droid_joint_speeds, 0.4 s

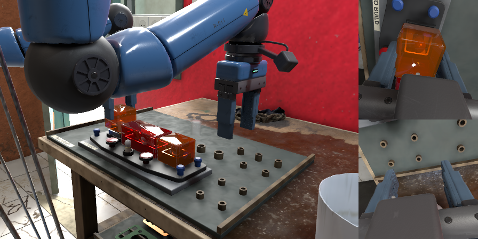R joints 11 -7 121 0 -114 -95, 371 -269 139, 0 0 -100, 100 -10 0, 65. L joints -27 -3 110 0 -106 112, 376 63 101, 0 0 -100, 100 -8 0, 57. Torso joints 710. Base. Camera -122 -510 320, 76 58 -30, 61 -79 3

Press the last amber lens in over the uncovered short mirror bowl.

[0.00, 0.00, 0.00, 0.00, 0.00, 0.00, 0.31, 0.00, -0.02, -0.13, 0.00, 0.15, 0.00, 0.50, 0.000, 0.000, 0.000, 0.000]
